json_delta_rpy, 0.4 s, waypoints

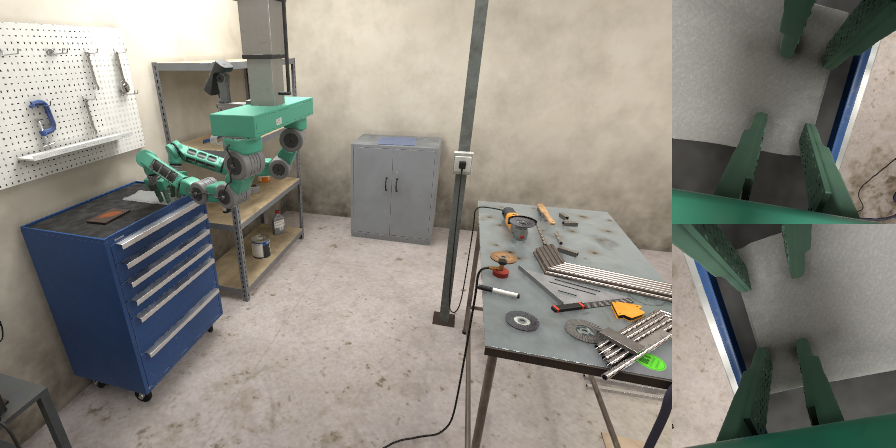R 590 -35 83, 0 24 -97, 100 -2 0, 26. L 596 35 85, -1 -25 -97, -100 2 0, 34. Base. Camera -783 1549 774, 28 -87 -40, -95 -30 -1

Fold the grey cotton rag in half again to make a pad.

{"right": {"position": {"x": 0.8, "y": -0.5, "z": -3.0}, "rotation": {"roll": -0.1, "pitch": 0.3, "yaw": 0.7}, "grip": 0.17}, "left": {"position": {"x": 1.3, "y": 0.6, "z": -4.3}, "rotation": {"roll": 0.0, "pitch": 0.1, "yaw": 0.0}, "grip": 0.21}, "base": {"forward": 0.0, "left": 0.1, "turn_left": 0.0}}
